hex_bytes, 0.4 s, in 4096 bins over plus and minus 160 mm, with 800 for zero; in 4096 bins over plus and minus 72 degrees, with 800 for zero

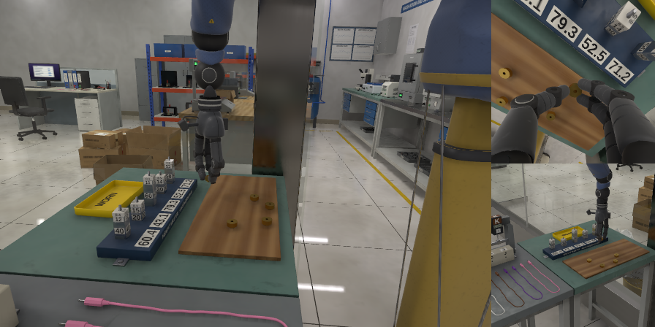R -90 286 787, 0 100 0, -47 0 88, 13, tips 0 -18 176, 15 18 178, -15 17 178. Base. Camera 373, 1 31 95, 100 -3 0

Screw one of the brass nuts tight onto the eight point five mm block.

BD1A706827FB7FF42EFFC80082C7EE8007D27F08007D67F3800800800
